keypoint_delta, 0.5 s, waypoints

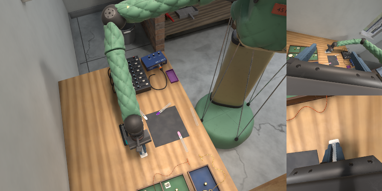R -82 1038 342, 11 95 -29, -93 0 -38, 12. L 381 464 179, -93 32 18, 9 -29 95, 110. Camera 1896, -6 83 55, 100 8 0

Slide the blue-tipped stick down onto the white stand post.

R500512501496499497505500501 L499500499
